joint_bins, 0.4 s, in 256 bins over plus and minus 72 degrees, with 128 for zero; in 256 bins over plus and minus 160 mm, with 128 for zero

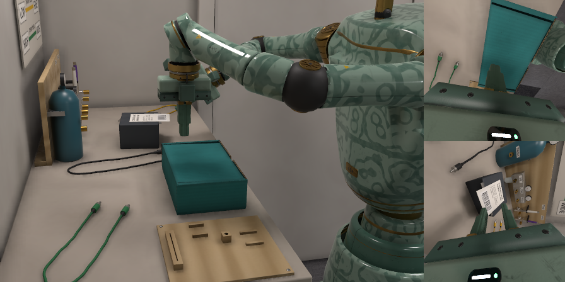R joints 78 67 -71 132 49 -88 13, 581 -294 124, 84 -9 -54, 53 -8 84, 31. L joints 104 6 -73 62 128 -131 13, 612 30 146, 0 1 -100, -100 1 0, 0. Torso joints 193. Base. Camera 786 1007 483, -22 -91 -34, -97 23 2

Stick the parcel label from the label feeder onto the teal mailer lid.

125 128 127 129 119 129 131 73 128 128 128 128 128 128 128 0 128 128 128 128
